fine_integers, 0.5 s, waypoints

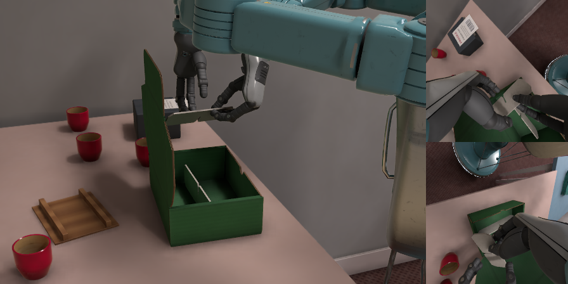R 499 99 166, 77 22 -59, -62 47 -63, 0, tips 16 40 124, 24 51 125, 4 54 125. L 542 114 180, -54 46 -70, -65 29 70, 62, tips 15 -8 124, 21 -86 126, 4 -85 125. Base. Camera -68 933 525, 53 -75 -39, -82 -57 0
49892,9861,16576,-12328,18531,-3373,0,1555,3960,12401,2371,5093,12511,418,5416,12477,54191,11417,18046,13646,-23131,-10645,6189,1455,-839,12428,2123,-8569,12574,421,-8486,12511,0,0,0

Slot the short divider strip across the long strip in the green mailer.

47793,12778,15406,-12349,20587,-1006,0,1736,5843,11613,1981,3708,11907,439,4841,12172,50348,17853,20202,14070,-26214,-5844,6231,1471,-764,12425,2118,-8649,12570,426,-8501,12512,13,-31,3
